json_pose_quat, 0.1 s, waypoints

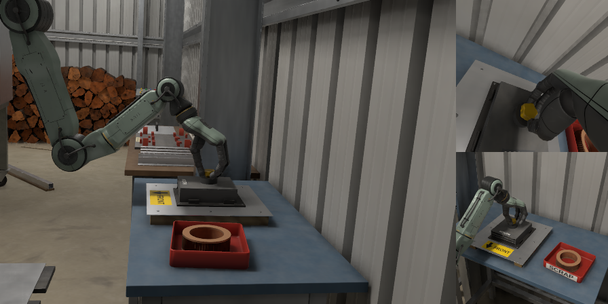R 603 -98 83, 0 0 -100, 94 -35 0, 20, tips 9 38 146, 29 80 149, 5 74 148, -16 76 146. Base. Camera 405 -1463 401, 18 97 -18, 98 -17 7
{"arm": {"position": [0.603, -0.098, 0.083], "rotation": [0.000, -0.821, -0.571, 0.002], "gripper": 0.020, "thumb": [0.009, 0.038, 0.146], "index": [0.029, 0.080, 0.149], "middle": [0.005, 0.074, 0.148], "ring": [-0.016, 0.076, 0.146]}, "base": [0.000, 0.000, 0.000]}

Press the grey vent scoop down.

{"arm": {"position": [0.605, -0.094, 0.085], "rotation": [-0.001, -0.819, -0.574, 0.002], "gripper": 0.005, "thumb": [0.020, 0.053, 0.142], "index": [0.027, 0.070, 0.146], "middle": [0.005, 0.071, 0.147]}, "base": [0.000, 0.000, 0.001]}
